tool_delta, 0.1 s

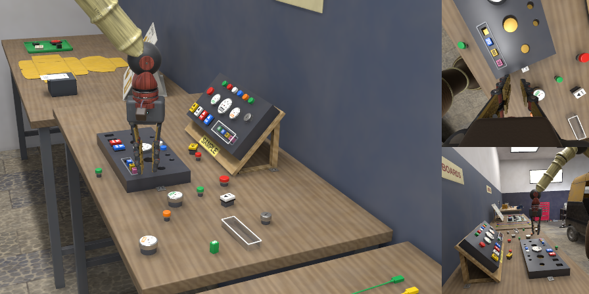R -177 600 1336, 0 100 1, 100 0 3, 24. Camera 1545, 1 38 93, 100 -2 0

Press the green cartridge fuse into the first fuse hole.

R440535499500499524500
